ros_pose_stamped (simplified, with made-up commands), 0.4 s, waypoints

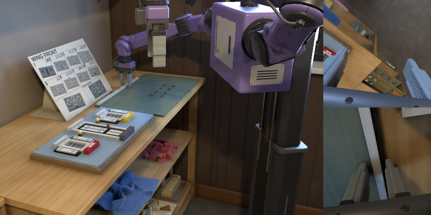R 434 -653 23, 0 0 -100, 86 -50 0, 29. L 401 300 395, 0 0 -100, 0 100 0, 94. Base. Camera 513 1139 600, -14 -92 -37, -99 15 -1
right_pose: {position: {x: 0.4340, y: -0.6532, z: 0.0229}, orientation: {x: 0.867, y: 0.499, z: -0.003, w: 0.000}}
right_gripper: {position: 0.0289}
left_pose: {position: {x: 0.4011, y: 0.3000, z: 0.3954}, orientation: {x: 0.000, y: 1.000, z: 0.000, w: 0.000}}
left_gripper: {position: 0.0940}
base: {forward: 0.0000, left: 0.0000, turn_left: 0.000}

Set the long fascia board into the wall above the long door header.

right_pose: {position: {x: 0.4342, y: -0.6544, z: 0.0231}, orientation: {x: 0.867, y: 0.499, z: -0.003, w: 0.001}}
right_gripper: {position: 0.0000}
left_pose: {position: {x: 0.4010, y: 0.3003, z: 0.3953}, orientation: {x: 0.000, y: 1.000, z: 0.000, w: 0.000}}
